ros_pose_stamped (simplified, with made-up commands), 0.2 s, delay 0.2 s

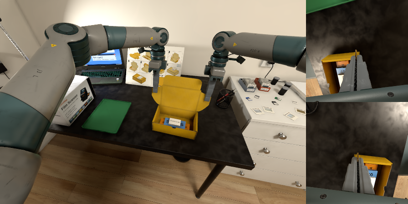R 688 -141 158, -13 1 -99, -99 6 13, 2. L 705 124 158, -12 1 -99, 99 -6 -12, 2. Base. Head 12 40. Camera 140 18 559, 75 16 -65, 21 -98 0
right_pose: {position: {x: 0.6885, y: -0.1407, z: 0.1576}, orientation: {x: 0.685, y: -0.726, z: -0.046, w: 0.044}}
right_gripper: {position: 0.0019}
left_pose: {position: {x: 0.7051, y: 0.1242, z: 0.1581}, orientation: {x: -0.726, y: -0.685, z: 0.041, w: 0.047}}
left_gripper: {position: 0.0019}
base: {forward: 0.0000, left: 0.0000, turn_left: 0.000}
head: {pan: 0.210, tilt: 0.697}

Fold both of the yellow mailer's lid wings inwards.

right_pose: {position: {x: 0.6795, y: -0.1376, z: 0.1582}, orientation: {x: 0.595, y: -0.801, z: -0.038, w: 0.046}}
right_gripper: {position: 0.0001}
left_pose: {position: {x: 0.6970, y: 0.1233, z: 0.1587}, orientation: {x: -0.641, y: -0.765, z: 0.035, w: 0.049}}
left_gripper: {position: 0.0000}
base: {forward: 0.0001, left: 0.0000, turn_left: 0.000}
head: {pan: 0.208, tilt: 0.697}
